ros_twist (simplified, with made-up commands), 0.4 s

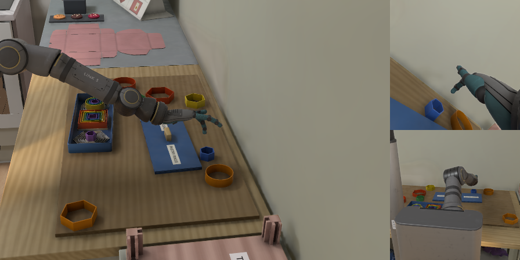R 755 -43 948, 50 -3 -87, 85 -16 50, 0, tips 49 86 63, 18 63 105, 4 115 97. Base. Camera 523 -1226 1661, 16 85 -50, 98 -17 3

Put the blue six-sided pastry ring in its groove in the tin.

twist: {linear: {x: 0.000, y: 0.000, z: 0.000}, angular: {x: 0.00, y: 0.00, z: 0.00}}
gripper: {position: 0.081}
thumb: {thumb_x: -0.064, thumb_y: -0.252, thumb_z: 0.075}
index: {index_x: 0.000, index_y: 0.106, index_z: -0.036}
middle: {middle_x: 0.000, middle_y: -0.004, middle_z: -0.016}
cmd_vel: {linear: {x: 0.000, y: 0.000}, angular: {z: 0.000}}
